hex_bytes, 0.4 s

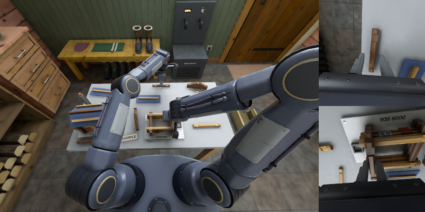R 70 595 312, 0 94 34, -100 0 -2, 16. L 14 643 633, 0 99 12, 1 12 -99, 35. Base. Camera 693, 0 83 55, 100 0 0

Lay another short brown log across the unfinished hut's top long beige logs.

8357FB8887FD7D7800FFF80081F908800800800AF5800800800
